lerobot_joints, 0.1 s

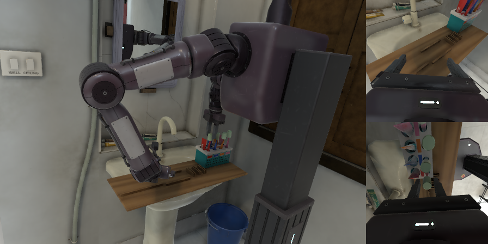R joints 94 36 -121 112 -62 -7 75, 395 -137 189, 0 1 -100, -100 3 0, 34. L joints 38 71 -121 106 40 6 -132, 320 200 103, 61 -61 -50, -71 -71 0, 108. Torso joints 829. Base. Camera -432 693 623, 75 -58 -31, -58 -81 11
{"right_j1.pos": 94.0, "right_j2.pos": 35.5, "right_j3.pos": -120.7, "right_j4.pos": 111.7, "right_j5.pos": -61.5, "right_j6.pos": -7.2, "right_j7.pos": 74.9, "right_grip.pos": 31, "left_j1.pos": 37.5, "left_j2.pos": 70.7, "left_j3.pos": -121.3, "left_j4.pos": 106.4, "left_j5.pos": 39.8, "left_j6.pos": 6.5, "left_j7.pos": -132.3, "left_grip.pos": 98, "t1.pos": 829.3, "forward.pos": 0.0, "left.pos": 0.0, "turn_left.pos": 0.0}

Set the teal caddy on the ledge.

{"right_j1.pos": 94.0, "right_j2.pos": 35.5, "right_j3.pos": -120.6, "right_j4.pos": 111.7, "right_j5.pos": -61.5, "right_j6.pos": -7.2, "right_j7.pos": 75.0, "right_grip.pos": 31, "left_j1.pos": 37.5, "left_j2.pos": 70.7, "left_j3.pos": -121.3, "left_j4.pos": 106.4, "left_j5.pos": 39.8, "left_j6.pos": 6.5, "left_j7.pos": -132.3, "left_grip.pos": 98, "t1.pos": 829.3, "forward.pos": 0.0, "left.pos": 0.0, "turn_left.pos": 0.0}
